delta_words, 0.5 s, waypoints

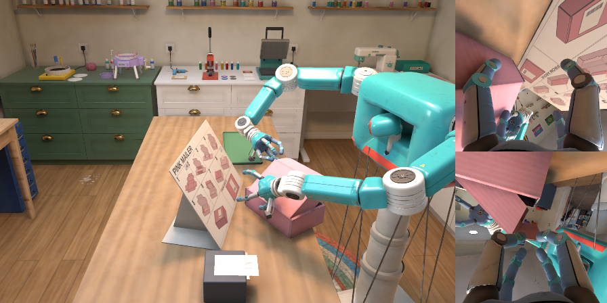R 188 623 1265, 52 22 -82, 79 -48 37, 27, tips 0 -20 123, 20 0 123, 0 20 123, -20 0 123. L 93 666 1087, -52 50 69, -74 14 -66, 118, tips 0 66 123, 66 0 123, 0 -65 123, -66 0 123. Base. Camera 773, 0 43 90, 100 -1 0

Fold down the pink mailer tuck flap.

R right 31 up 31 away 2 tipaway 16 ccw 8 tipleft 18 close 14t500509497i488500496m500488496r512500496 L right 0 tipaway 0 open 1t500500500i500500500m500499500r500500500 B500500500
